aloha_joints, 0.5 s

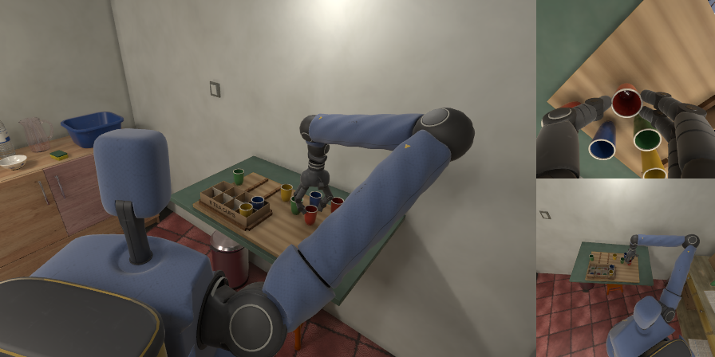R joints 141 39 -135 112 -69 31 45, 699 -295 99, 0 0 -100, -31 95 0, 45, tips 0 -34 176, 15 33 178, -15 34 178. Torso joints 523. Camera -330 -344 803, 85 19 -49, 23 -97 2
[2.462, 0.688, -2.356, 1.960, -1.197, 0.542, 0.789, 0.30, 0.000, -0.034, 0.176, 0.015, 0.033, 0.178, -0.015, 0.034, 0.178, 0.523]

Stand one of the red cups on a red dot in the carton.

[2.522, 0.631, -2.316, 1.903, -1.253, 0.648, 0.773, 0.20, 0.000, -0.023, 0.174, 0.015, 0.025, 0.176, -0.015, 0.025, 0.176, 0.523]
